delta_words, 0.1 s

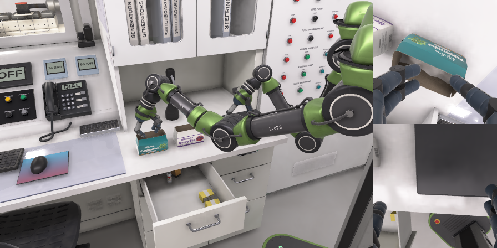R 224 606 1094, -13 99 7, 90 9 43, 126, tips 0 -75 146, 12 74 147, -12 74 147. L -172 602 993, 0 96 29, -80 17 -58, 38, tips 0 28 145, 12 -27 146, -12 -27 146. Camera 903, -1 50 87, 100 2 0

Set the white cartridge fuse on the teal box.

R right 0 tipaway 0t500500500i500500500m500500500 L right 9 down 14 near 47 tipaway 12 ccw 11 tipright 6 close 1t500500500i500500500m500500500
